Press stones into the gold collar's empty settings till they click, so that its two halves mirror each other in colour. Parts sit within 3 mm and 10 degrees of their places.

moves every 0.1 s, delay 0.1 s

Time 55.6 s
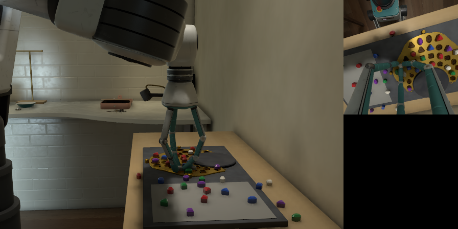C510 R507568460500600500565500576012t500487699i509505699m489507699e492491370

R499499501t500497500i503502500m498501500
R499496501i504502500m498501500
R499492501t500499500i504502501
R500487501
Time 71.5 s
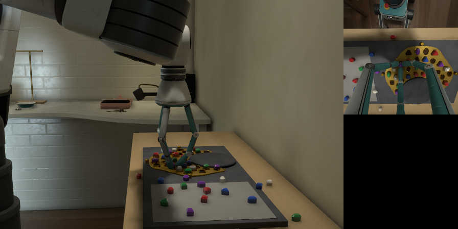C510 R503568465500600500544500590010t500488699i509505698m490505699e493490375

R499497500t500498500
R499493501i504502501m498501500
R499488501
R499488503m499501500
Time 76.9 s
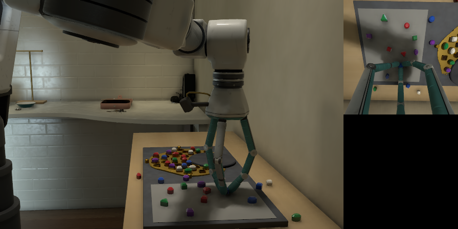C510 R530567427500600500542500591009t500489700i509505699m491505699e484484348

R492482512
R484484525e508493511
R477486539e511496519
R470489549500501500500e514499527
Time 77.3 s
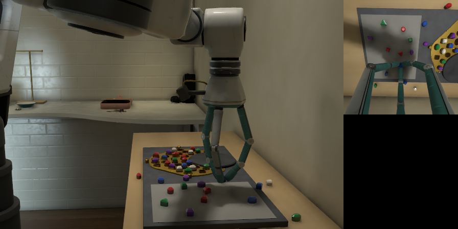C510 R527562430500600500542500591009t500489700i509505699m491505699e486482349

R467492554e514503532
R466495554e514504536
R466498554500501501500
R466501554
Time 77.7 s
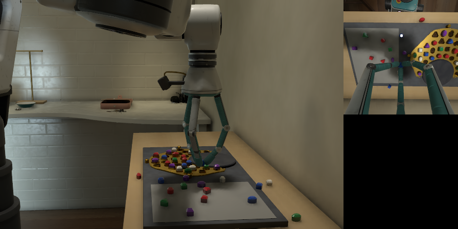C510 R517559447500600500542500591009t500489700i509505699m491505699e491482360

R466503555
R467506553501501500500
R469508551
R474509543
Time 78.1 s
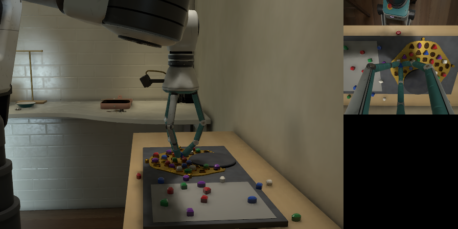C510 R505561467499600500543501590009t500489700i509505699m491505699e495486378

R480510532500501500500
R487509520
hold
R497502504
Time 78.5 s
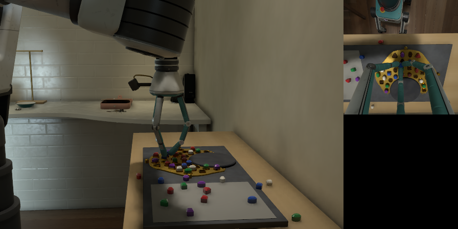C510 R499564477500600499544501590009t500489700i509505699m491505699e495489386

hold
hold
hold
R499503501t500505498i493497497m506496497
R499507500t500506498i492497497m507496497
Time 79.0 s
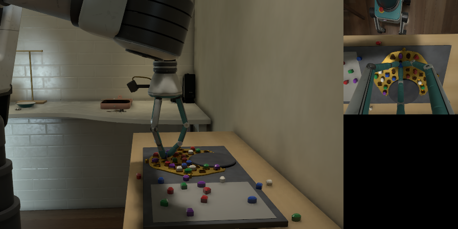C510 R498565478500600500544500590009t500489699i509505699m491505699e495490386

R499510500
R500509500t500504499i494497498m506497498
R500506501t500501499i498499499m502499499
R500504501t500499500i501500500m499500500
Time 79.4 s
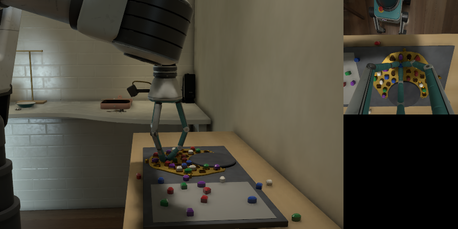C510 R498568478499600500544500590008t500489699i509505699m491505699e495491386

Rt500499500i501501500m498501500
Rt500498500i501501500m497502501
R499500501t500498500i502501500m496503501
R499497501t500498500i502501500m495503501
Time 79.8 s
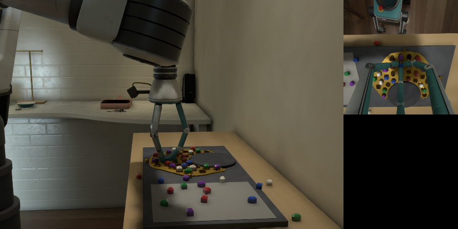C510 R498568478500600500544500590011t500487699i510506699m492505698e495492386

R499493501m494504502
R500488501m494504502e503491499
R501487502
R501489503t500503500i498499500m501499500
